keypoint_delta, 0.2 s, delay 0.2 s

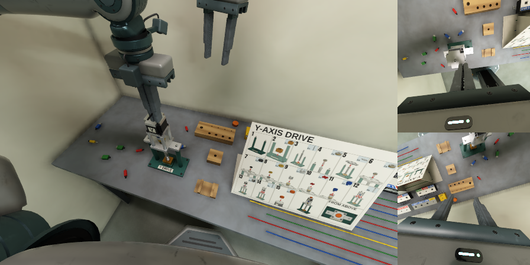R 56 209 490, -1 100 -1, -73 0 69, 60. L -121 291 301, 0 100 0, 95 0 -31, 3. Base. Head 9 50. Camera 1396, 0 77 64, 100 0 0

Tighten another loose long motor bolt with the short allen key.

R500500499 L500504498496500502505500499 B500500500 E500499
